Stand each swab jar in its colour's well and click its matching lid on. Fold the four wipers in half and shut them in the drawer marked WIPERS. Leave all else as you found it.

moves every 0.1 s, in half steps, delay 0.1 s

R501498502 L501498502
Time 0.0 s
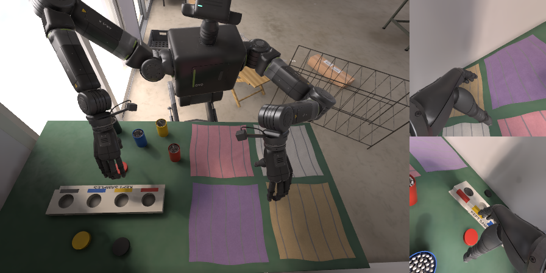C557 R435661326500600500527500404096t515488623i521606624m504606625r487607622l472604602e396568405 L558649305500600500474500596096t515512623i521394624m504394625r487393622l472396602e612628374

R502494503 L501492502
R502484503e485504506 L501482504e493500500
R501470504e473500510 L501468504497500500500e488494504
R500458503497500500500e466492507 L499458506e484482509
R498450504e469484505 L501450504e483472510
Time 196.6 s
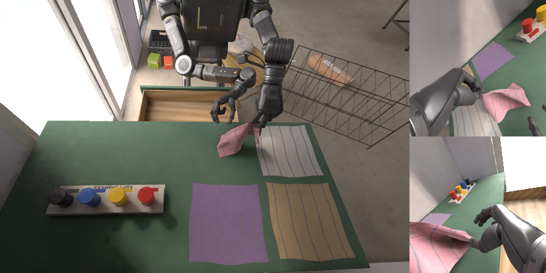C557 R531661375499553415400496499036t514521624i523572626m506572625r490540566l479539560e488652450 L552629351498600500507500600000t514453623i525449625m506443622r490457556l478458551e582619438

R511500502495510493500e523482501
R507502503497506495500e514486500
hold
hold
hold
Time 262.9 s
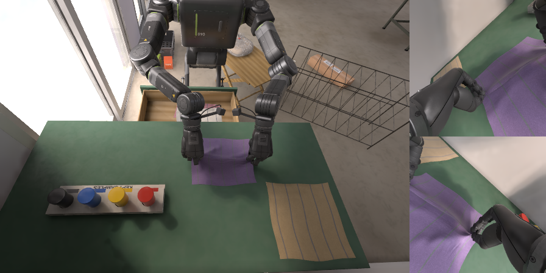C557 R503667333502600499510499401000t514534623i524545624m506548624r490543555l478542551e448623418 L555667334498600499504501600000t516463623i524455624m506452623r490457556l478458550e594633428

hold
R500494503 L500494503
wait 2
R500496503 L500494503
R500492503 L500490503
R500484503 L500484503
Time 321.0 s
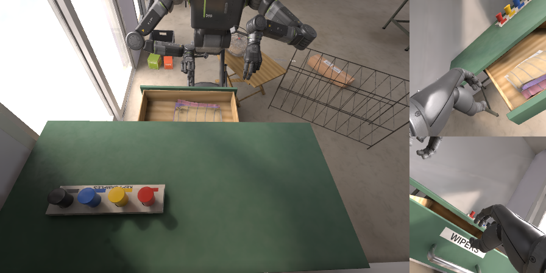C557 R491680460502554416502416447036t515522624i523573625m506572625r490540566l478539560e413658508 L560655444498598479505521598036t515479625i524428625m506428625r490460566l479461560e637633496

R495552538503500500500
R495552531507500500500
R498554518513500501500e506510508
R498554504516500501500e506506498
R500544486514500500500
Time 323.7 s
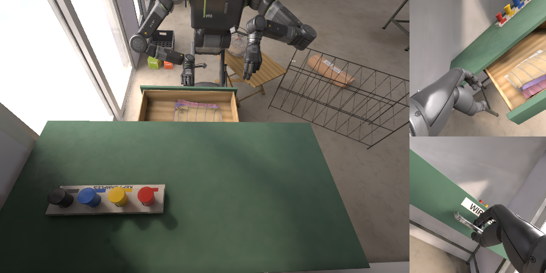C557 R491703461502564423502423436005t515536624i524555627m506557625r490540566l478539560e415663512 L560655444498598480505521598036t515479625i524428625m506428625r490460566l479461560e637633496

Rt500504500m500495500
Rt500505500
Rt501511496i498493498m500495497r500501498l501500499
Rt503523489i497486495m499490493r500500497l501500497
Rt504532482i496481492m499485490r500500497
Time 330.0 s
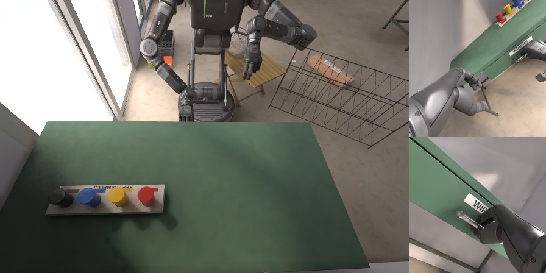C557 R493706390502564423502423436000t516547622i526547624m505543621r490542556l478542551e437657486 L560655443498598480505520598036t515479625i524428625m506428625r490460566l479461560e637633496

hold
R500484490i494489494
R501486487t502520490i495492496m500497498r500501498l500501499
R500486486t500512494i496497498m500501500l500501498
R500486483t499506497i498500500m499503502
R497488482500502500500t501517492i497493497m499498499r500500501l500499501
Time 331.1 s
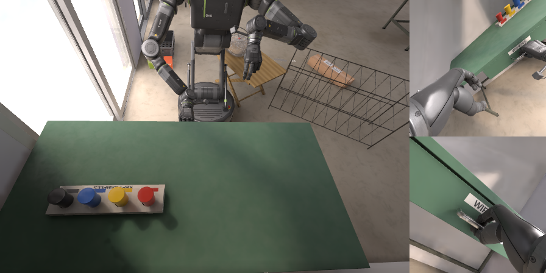C557 R494706386502564423502423436000t517547622i526547624m506543621r490543555l478542551e439657485 L560655444498598480505521598036t515479625i524428625m506428625r490460566l479461560e637633496

R499488488
hold
R499488491
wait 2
R499490498e497492492
R499490506e492492496
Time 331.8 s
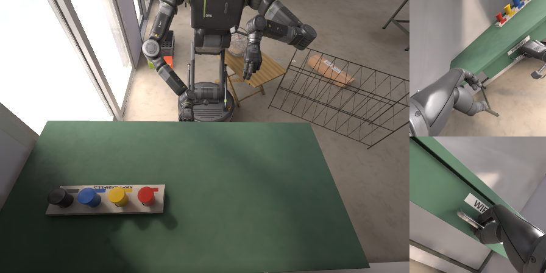C557 R494706385502564423502423436000t517547622i526547624m506543621r490543555l478542551e440657484 L560655444498598480505521598036t515479625i524428625m506428625r490460566l479461560e637633496

R498488511
R498486514
R499486513
hold
hold
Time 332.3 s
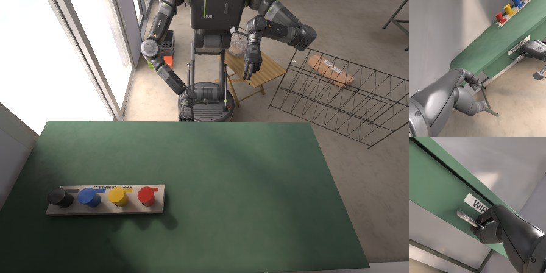C557 R493706387502564423502423436000t517548621i526547624m506543621r490543556l478542551e438656484 L560655443498598480505520598036t515479625i524428625m506428625r490460566l479461560e637633496

hold
R501488504t501514494i496494497m499496498
R500488507t500501500i500499500m500499500
R500486510t500499500i500501500m500501500
R500488510t500499500m500503500
R498490511t500500499i500502499m501504500
R498494511t500500499i500502499m501505501
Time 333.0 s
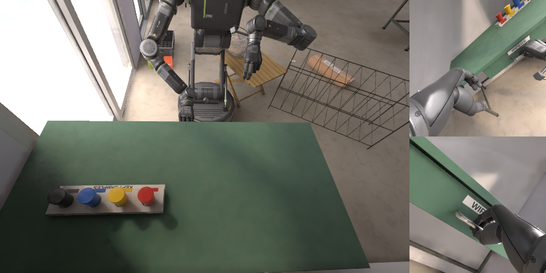C557 R493704388502564423502423436000t518544623i527550625m506543621r490543556l478542551e437656485 L560655444498598480505521598036t515479625i524428625m506428625r490460566l479461560e637633496

R499494513t498491501i501510501m502515503r500498503l501498502
R500492514t497481501i499514501m502518503r500499503l501497503
R499492516t496473500i498518501m501521503r500498507l500499505
R499492516t498482500i499514500m499517502l500499504
R497490517t500494500i498509500r500500504
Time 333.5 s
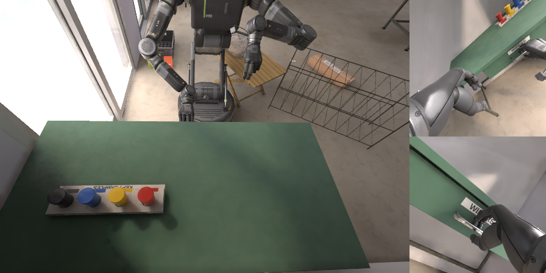C557 R493702391502564423502423436025t515524624i527565625m508563624r490541560l479539554e435655486 L560655444498598480505521598036t515479625i524428625m506428625r490460566l479461560e637633496

R500486520t501502501i498504500r500500502l500500502
R499480526m499502500r500500502
R499474530l501500502
R498470536i499500500r500499501l501500502e475486506
R498468538
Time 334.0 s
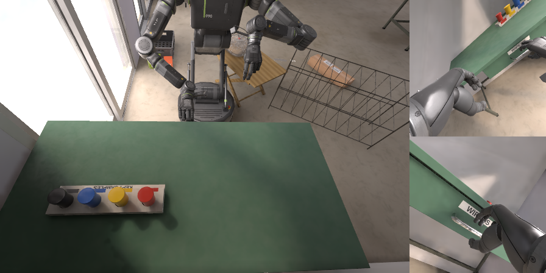C557 R493699396502564423502423436040t515519624i524574625m506574625r490541565l479539558e430654487 L560655444498598480505520598036t515479625i524428625m506428625r490460566l479461560e637633496

R499464543
R498464546
R498464548
R499464550
R499466550e477488512
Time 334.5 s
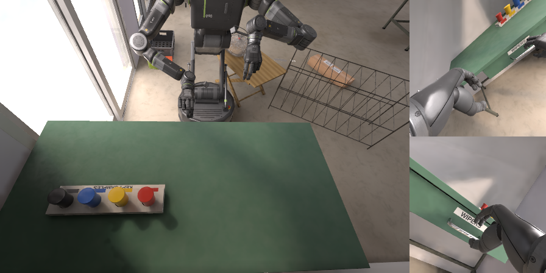C557 R493691407502564423502423436040t515519624i524574625m506574625r490540566l479539560e423652490 L560655444498598480505520598036t515479625i524428625m506428625r490460566l479461560e637633496

R499468547e480488510
R499472543e483490510
R499478540e485496510
R499486533
R500492524
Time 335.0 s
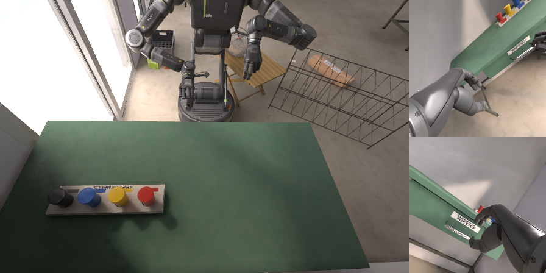C557 R492684418502564423502423436040t515519624i524574625m506574625r490540566l479539560e418649493 L560655444498598480505521598036t515479625i524428625m506428625r490460566l479461560e637632496

R499494513
R499496506
hold
hold
hold
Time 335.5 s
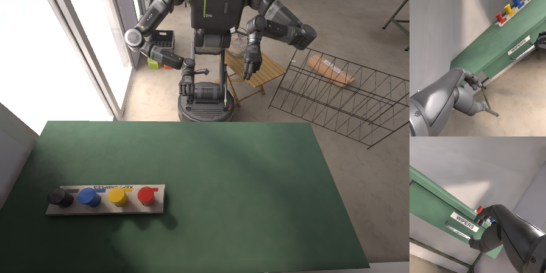C557 R492683421502564423502423436040t515519624i524574625m506574625r490540566l479539560e417650494 L560655443498598480505520598036t515479625i524428625m506428625r490460566l479461560e637633496

hold
hold
hold
hold
hold
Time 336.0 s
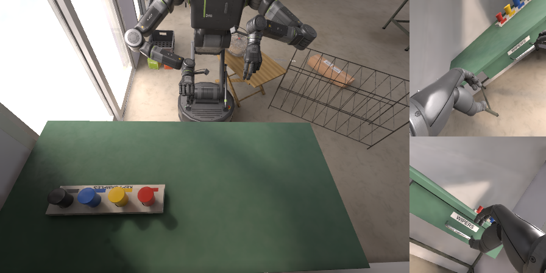C557 R492683421502564423502423436040t515519624i524574625m506574625r490540566l479539560e417650494 L560655444498598480505521598036t515479625i524428625m506428625r490460566l479461560e637633496

done
